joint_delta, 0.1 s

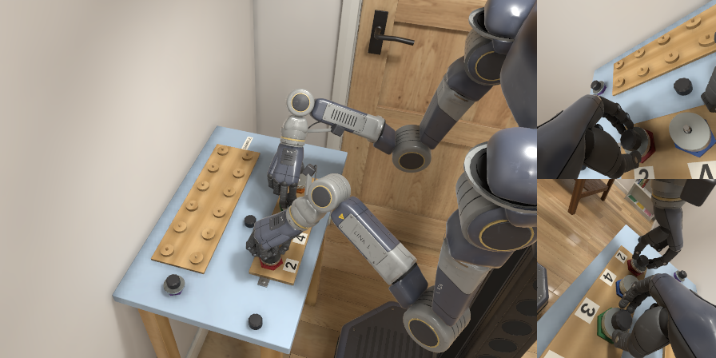R joints 0 23 -7 84 40 -100 -75, 443 -62 60, 0 0 -100, -2 100 0, 32, tips 15 23 124, 24 70 125, 7 70 125, -10 40 65, -21 38 59. L joints 8 5 -37 105 -23 -83 46, 443 105 54, 0 0 -100, -95 -32 0, 32, tips 15 -24 124, 23 -71 126, 6 -70 125, -10 -41 65, -22 -39 60. Torso joints 646. Base. Camera 257 710 935, 21 -67 -72, -95 -30 0

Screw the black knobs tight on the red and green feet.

R503591453374541401304500t500500500i500500500m500499500r500500501l500501501 L412592494419453324792499t499499499i500501500m500500500r500500500l500500500 B500500500
